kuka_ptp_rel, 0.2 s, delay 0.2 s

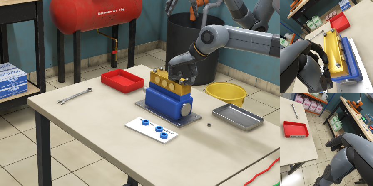R joints 9 10 -18 135 -2 -106 22, 479 -174 263, 0 0 -100, 100 0 0, 96, tips 17 -13 122, 29 106 123, 6 107 125, -18 107 121. L joints 1 70 -23 124 52 -50 16, 500 279 140, -2 1 -100, -89 46 2, 8, tips 17 -29 108, 25 -63 109, 6 -44 73, -13 -40 65. Torso joints 738. Base. Camera 634 1745 787, 0 -90 -43, -100 -3 5

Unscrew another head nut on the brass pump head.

R: PTP_REL {A1 0.04, A2 0.00, A3 0.08, A4 -0.06, A5 0.07, A6 0.01, A7 -0.03}
L: PTP_REL {A1 7.28, A2 -4.35, A3 -0.44, A4 -8.65, A5 15.34, A6 -12.88, A7 -28.55}
L: GRIP(0.0)
L: SET_thumb({thumb_x -0.8, thumb_y -2.9, thumb_z 0.2})
L: SET_index({index_x -1.0, index_y 1.8, index_z 0.0})
